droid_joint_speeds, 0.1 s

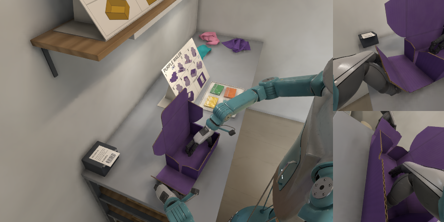R joints 57 29 -75 95 48 -49 10, 482 -28 795, 3 1 -100, 57 82 3, 96, tips 15 -11 122, 21 106 124, 4 106 125. L joints 30 57 -46 100 67 -30 34, 491 234 810, -2 -55 -83, -100 6 -1, 66, tips 15 -6 125, 20 -87 125, 4 -87 125. Torso joints 297. Base. Camera 279 606 1667, 38 -62 -68, -86 -50 -2

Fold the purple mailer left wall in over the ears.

[0.00, 0.00, 0.00, 0.00, 0.01, 0.00, -0.01, 0.10, 0.000, 0.000, 0.000, 0.000, 0.000, 0.000, 0.000, 0.000, 0.000, 0.26, 0.06, -0.02, 0.38, -0.22, -0.31, -0.18, 0.31, 0.000, 0.000, 0.000, 0.000, 0.000, 0.000, 0.000, 0.000, 0.000, 0.000, 0.000, 0.000, 0.00]
